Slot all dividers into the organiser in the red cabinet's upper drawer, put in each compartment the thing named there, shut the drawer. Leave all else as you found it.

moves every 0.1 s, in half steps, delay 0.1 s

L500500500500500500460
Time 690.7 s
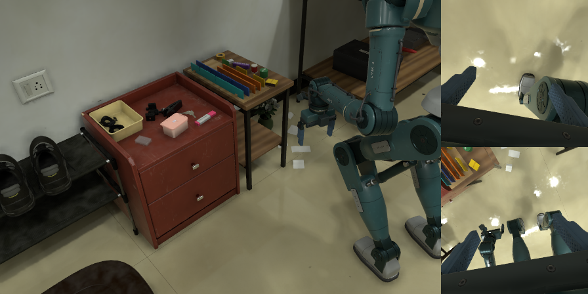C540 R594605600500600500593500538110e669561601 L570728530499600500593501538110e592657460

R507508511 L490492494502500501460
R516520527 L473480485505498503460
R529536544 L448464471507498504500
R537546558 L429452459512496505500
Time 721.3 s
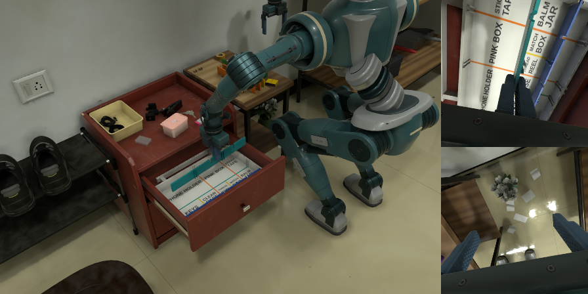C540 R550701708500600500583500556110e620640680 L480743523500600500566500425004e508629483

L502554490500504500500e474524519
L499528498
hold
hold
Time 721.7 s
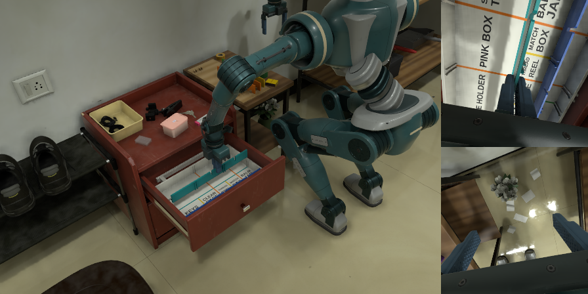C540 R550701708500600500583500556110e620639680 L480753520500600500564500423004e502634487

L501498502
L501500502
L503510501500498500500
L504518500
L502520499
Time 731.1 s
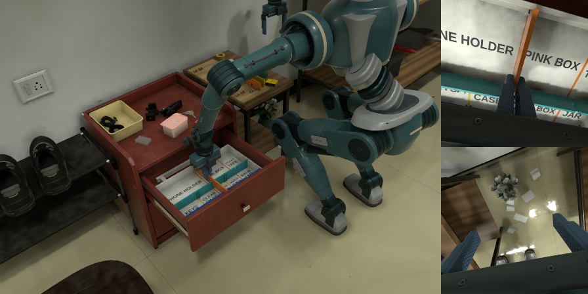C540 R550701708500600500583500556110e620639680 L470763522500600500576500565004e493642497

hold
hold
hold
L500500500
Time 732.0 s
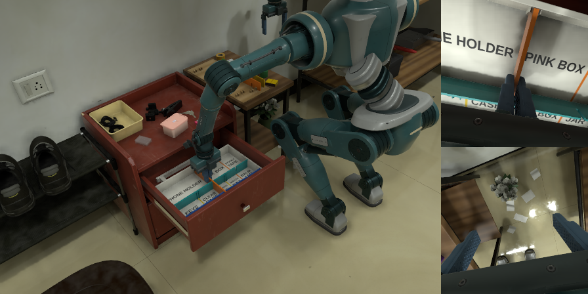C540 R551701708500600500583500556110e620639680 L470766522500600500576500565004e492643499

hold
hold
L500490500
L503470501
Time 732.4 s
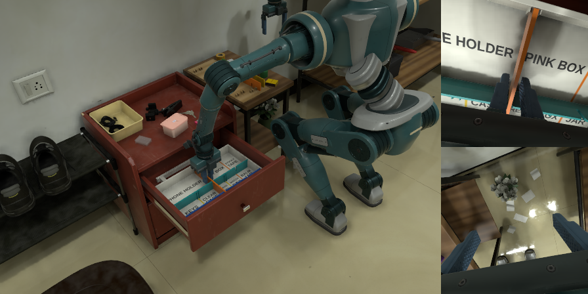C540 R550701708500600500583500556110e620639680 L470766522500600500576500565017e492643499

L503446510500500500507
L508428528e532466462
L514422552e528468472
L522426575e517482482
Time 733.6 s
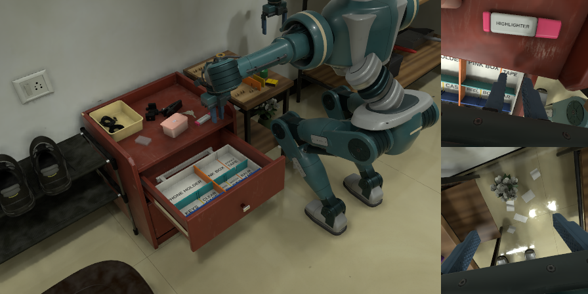C540 R550701708500600500583500556110e620639680 L482725563500600500576500565024e494639496

L532452607500502500500
L533458609
L532464610
L533468612e465516609
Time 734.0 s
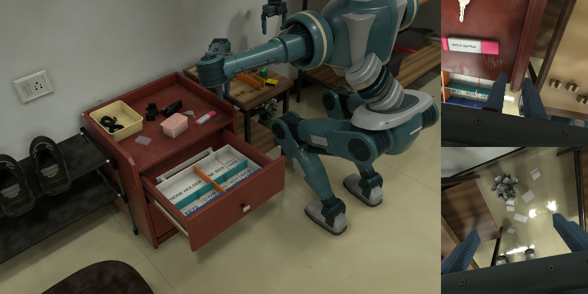C540 R550701708500600500583500556110e620639680 L490713589500600500577500564024e484645513

L533472614e474510616
L533476614e483508618
L533478612e494504621
L533478609
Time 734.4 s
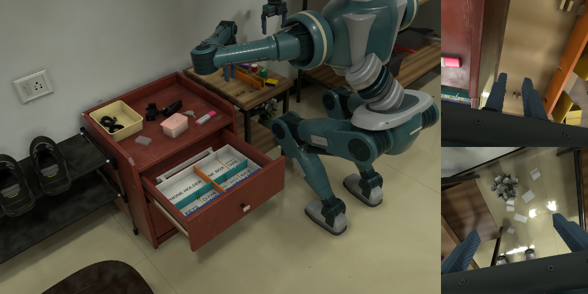C540 R550701708500600500583500556110e620639680 L496708610500600500577500564024e478647538

L529480598
L522484575
L514490547
L506496520
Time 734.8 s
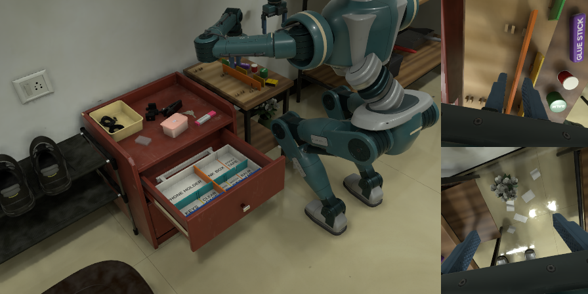C540 R551701708500600500583500556110e620639680 L502704632500600500577500564024e479648560

hold
L500500500
hold
L500508500
L499532498
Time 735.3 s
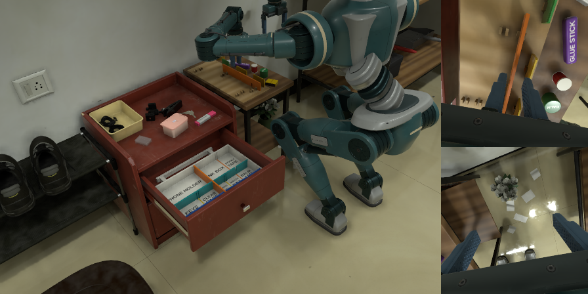C540 R550701708500600500583500556110e620639680 L503704634500600500577500564024e480648563

L499550498500498500500
L499554498
L500542500500500500476
L500522500
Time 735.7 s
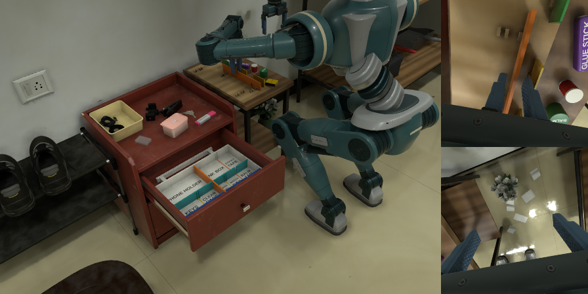C540 R550701708500600500583500556110e620639680 L502713633500600500576500565024e480651562

hold
hold
hold
hold
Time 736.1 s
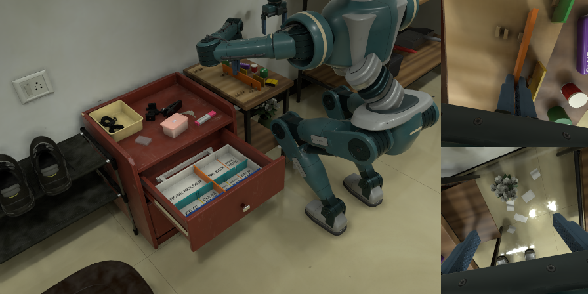C540 R550701708500600500583500556110e620639680 L502715633500600500576500564004e480653563

L500490500
L500462500e496480497
L497436495500504500500e494466492
L491418482500516500500
L483418459500530500500
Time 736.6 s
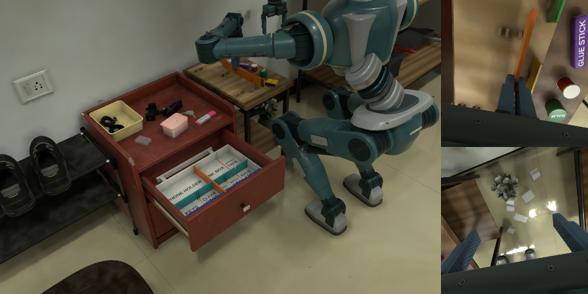C540 R551701708500600500583500556110e620639680 L502708633500600500577500564004e480649562

L474430430500542500500
L471458404498538501500
L477492385
L486518376499498498500
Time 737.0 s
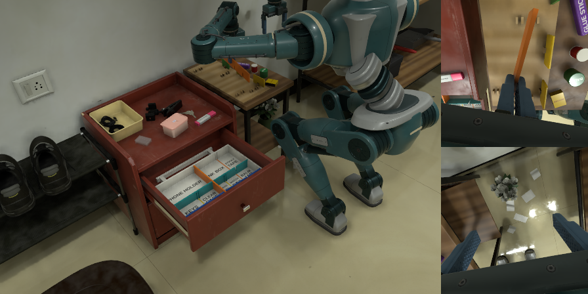C540 R550701708500600500583500556110e620639680 L497693619499600501591500542004e477643547

L490530371499488498500
L491532373499484498500
L491534373499484498500
L491536373498484501500
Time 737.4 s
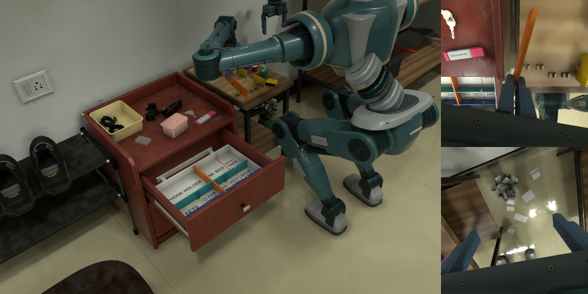C540 R550701708500600500583500556110e620639680 L495698595500600501589500545004e482643518

L492538375498484501500
L493542377500486500500e587476388
L491546378500486500500e596478399
L492556384500486500500
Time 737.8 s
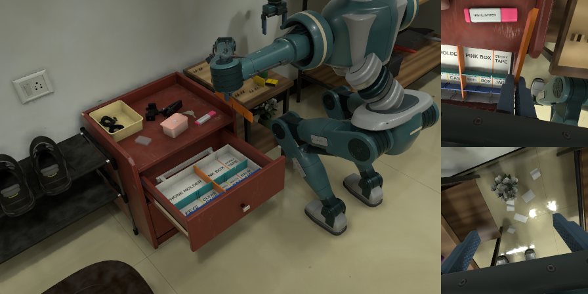C540 R551701708500600500583500556110e620639680 L494707565499600501583500556004e498638491

L494574399499486498500
L496594420497490499500
L496610450498494501500e485502510
L498616476e455518531
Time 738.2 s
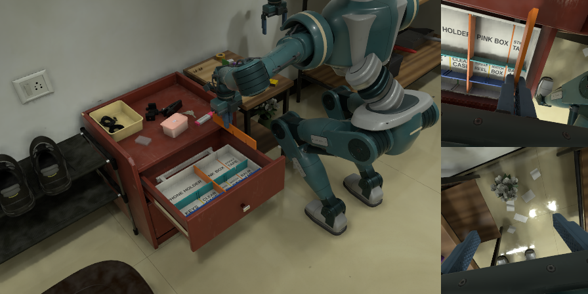C540 R551701708500600500583500556110e620639680 L492723543500600501577500564004e511633480

L500608491e444530544
L500592496
L499570498
L502548499
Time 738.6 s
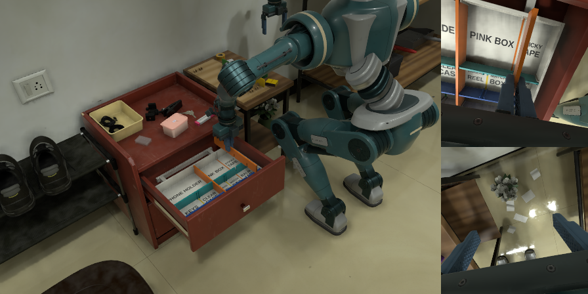C540 R550701708500600500583500556110e620639680 L492746540500600500576500565004e501638489

L501522502
hold
hold
hold
L501510497
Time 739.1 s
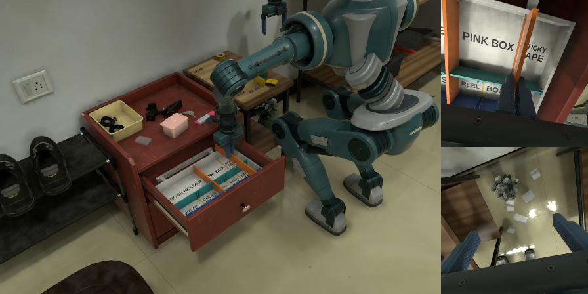C540 R551701708500600500583500556110e620639680 L492753540500600500576500565004e496640493

L500520496
L501522497499500498500
L500520500
L500528500
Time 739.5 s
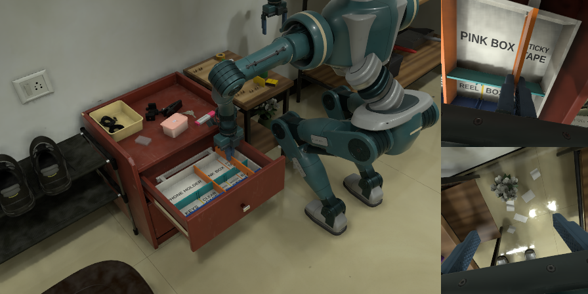C540 R550701708500600500583500556110e620639680 L492756540500600500576500565004e495641495

L500536500
L502540499
L502536499
L500520500
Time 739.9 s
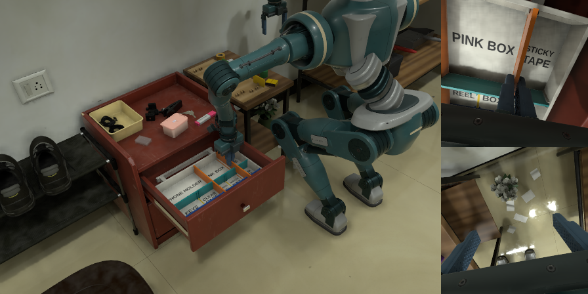C540 R550701708500600500583500556110e620639680 L492763540500600500576500565004e490644501

hold
hold
L500500500
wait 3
L500500500500500500513
hold
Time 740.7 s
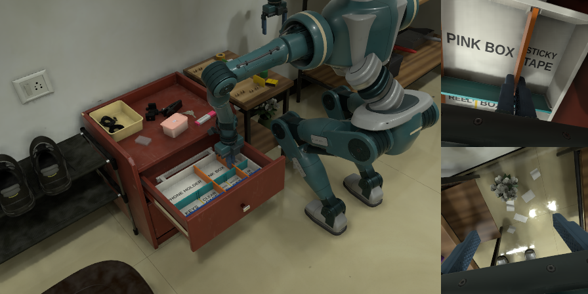C540 R551701708500600500583500556110e620639680 L492766540500600500576500565004e489646503

hold
hold
hold
L500482500
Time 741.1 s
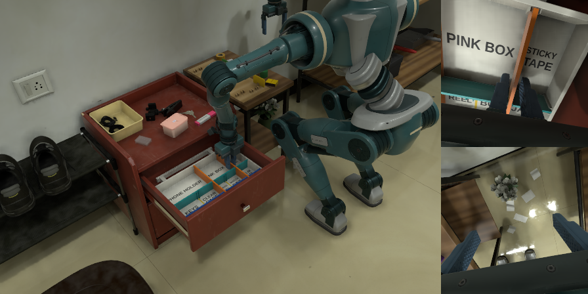C540 R550701708500600500583500556110e620639680 L492766540500600500576500565017e489645503

L501458502500500500507
L503432514
L508416532
L510410553
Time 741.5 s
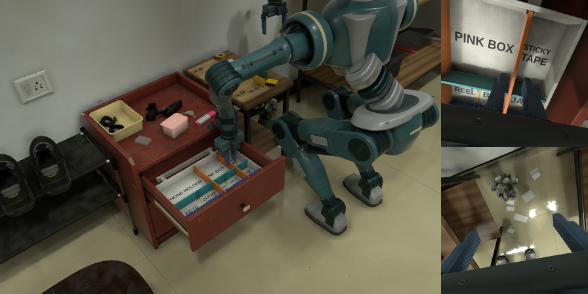C540 R550701708500600500583500556110e620639680 L493757541500600500576500565024e493642497

L514412569
L517412579
L519412583
L523416585
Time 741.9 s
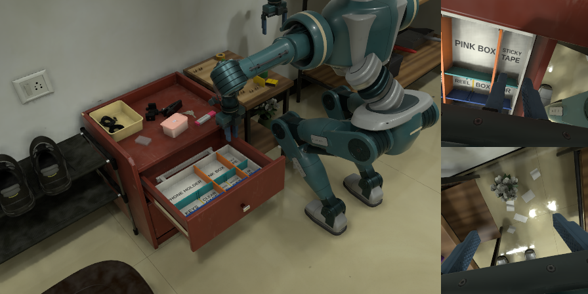C540 R551701708500600500583500556110e620639680 L495738554500600500576500565024e496640493

L527422588
L534430593
L540436596
L547444600
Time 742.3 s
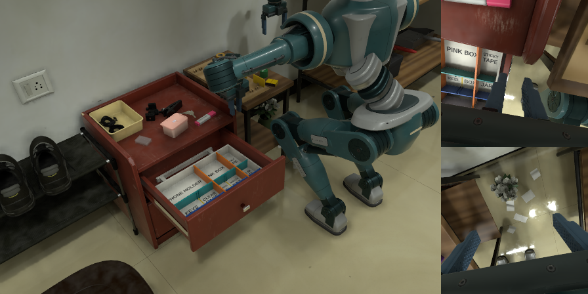C540 R550701708500600500583500556110e620639680 L501721573500600500576500565024e489642503

L553454599500502500500
L557462599
L560468599e473498637
L559472598e487498632
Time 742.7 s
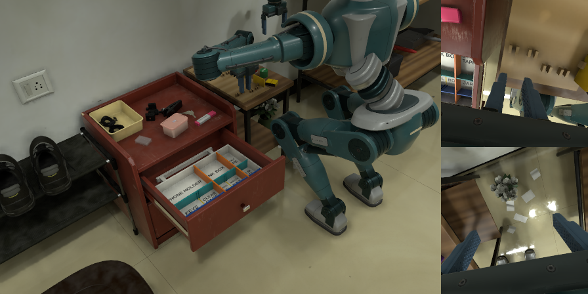C540 R550701708500600500583500556110e620639680 L510711592500600500577500564024e479645528

L558474591e502500626
L549480574e509498602
L533488553e510498570
L518492529e504496532
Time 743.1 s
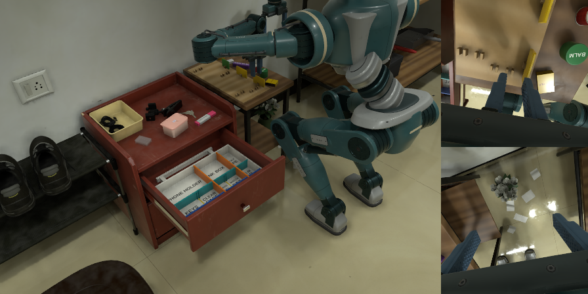C540 R550701708500600500583500556110e620639680 L524704613500600500577501564024e478644555

hold
hold
hold
L500524500
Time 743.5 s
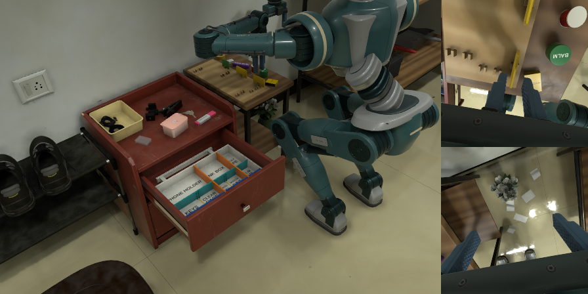C540 R550701708500600500583500556110e620639680 L526703617500600500577500564024e479644559

L500548500500498500500
L499556498
L500548500500500500476
L500528500
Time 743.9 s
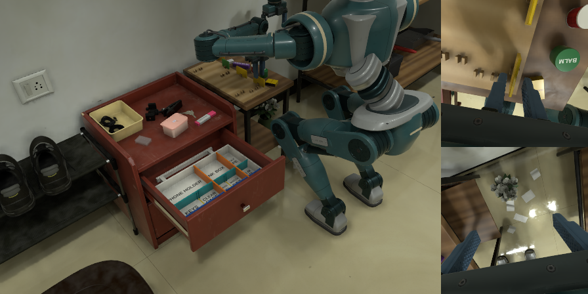C540 R550701708500600500583500556110e620639680 L526711617500600500576500565024e479648560

L500510500
hold
hold
hold
